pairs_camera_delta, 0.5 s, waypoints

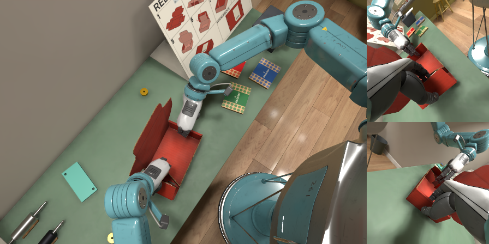R 11 28 775, -7 43 90, -44 80 -42, 0, tips 15 41 123, 16 57 124, 7 45 62. L -72 173 694, -9 47 88, -42 78 -46, 44, tips 16 -18 124, 21 -78 126, 4 -78 126. Base. Camera 770, 0 -32 -95

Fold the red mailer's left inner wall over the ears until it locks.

R: position x=+4 y=+5 z=+13 rotation rx=+0.1 ry=+0.8 rz=-0.5 grip=+1 thumb thumb_x=+1 thumb_y=+12 thumb_z=-5 index index_x=+2 index_y=-12 index_z=-4 middle middle_x=+0 middle_y=-1 middle_z=+2 | L: position x=+15 y=-38 z=-13 rotation rx=+18.5 ry=+8.7 rz=-2.9 grip=+5 thumb thumb_x=-1 thumb_y=+5 thumb_z=+0 index index_x=-1 index_y=+0 index_z=+0 middle middle_x=+0 middle_y=+0 middle_z=+0
